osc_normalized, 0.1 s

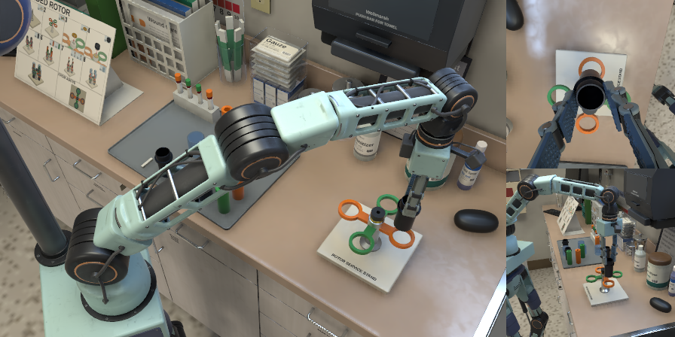R 646 -54 231, -2 0 -100, -59 -81 1, 39. Base. Camera 145 -570 1077, 20 63 -75, 94 -33 -3

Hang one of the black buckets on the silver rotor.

[0.004, -0.007, -0.045, 0.000, 0.001, 0.012, 0.54, 0.000, 0.000, 0.000]
